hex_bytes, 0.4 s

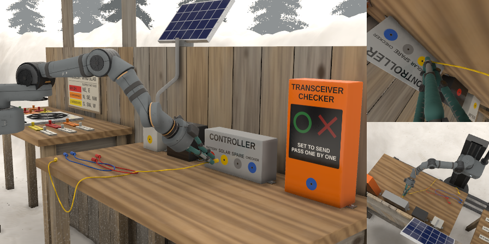R 95 388 1527, 66 60 44, -49 80 -35, 9. Base. Camera 452, 0 16 99, 100 0 0

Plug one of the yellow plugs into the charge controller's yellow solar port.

800800800800800800FF7800800800
